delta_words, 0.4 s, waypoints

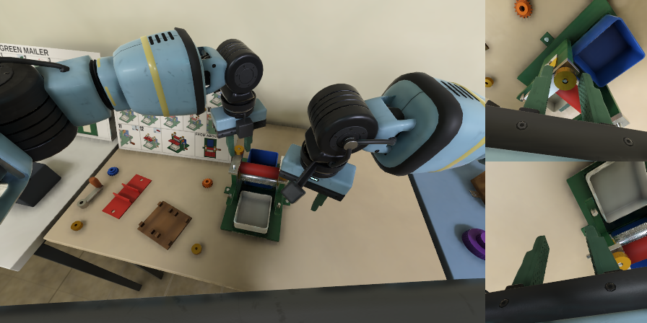R 126 376 209, 0 100 0, -88 0 47, 44. L -8 373 352, 0 100 0, 93 0 36, 32. Base. Head -3 50. Camera 1347, 0 77 64, 100 0 0

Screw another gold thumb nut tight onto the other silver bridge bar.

R up 1 near 1 L right 0 ccw 53 B500500500
